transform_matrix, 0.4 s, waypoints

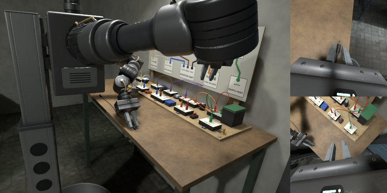R 467 -344 278, 26 46 -85, 87 -49 0, 20. L 266 -154 17, 7 -69 -72, -99 -10 0, 20. Base. Camera -32 -836 415, 43 84 -33, 90 -43 6
right matrix: 0.417 0.871 0.259 0.467 0.743 -0.491 0.456 -0.344 0.524 0.002 -0.852 0.278; gripper: 0.020
left matrix: 0.075 -0.995 0.070 0.266 -0.713 -0.102 -0.694 -0.154 0.697 0.002 -0.717 0.017; gripper: 0.020
base: 0.000 0.000 0.000

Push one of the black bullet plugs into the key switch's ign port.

right matrix: 0.417 0.871 0.259 0.467 0.742 -0.491 0.456 -0.344 0.524 0.002 -0.851 0.278
left matrix: 0.075 -0.995 0.070 0.265 -0.713 -0.103 -0.694 -0.153 0.697 0.003 -0.717 0.017; gripper: 0.000
